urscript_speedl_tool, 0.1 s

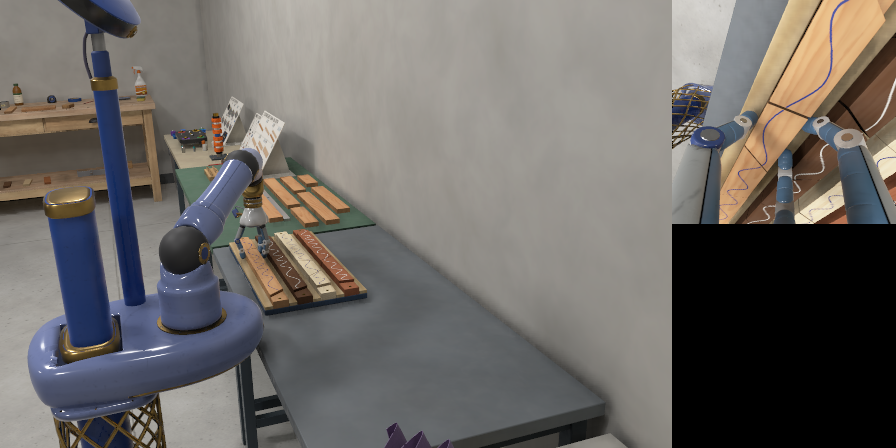R -281 758 2006, 0 100 -7, 95 2 31, 53, tips 0 -43 151, 26 16 150, -25 16 150. Base. Camera 807, -1 32 95, 100 3 0

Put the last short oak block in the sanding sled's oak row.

speedl(in_tool([-0.005, -0.003, -0.078, 0.00, 0.00, 0.00]), a=5)
rq_move(150)
set_thumb([0.000, -0.009, -0.005])
set_index([0.020, 0.014, -0.005])
set_middle([-0.019, 0.009, -0.005])
set_base([0.000, 0.000, 0.00])
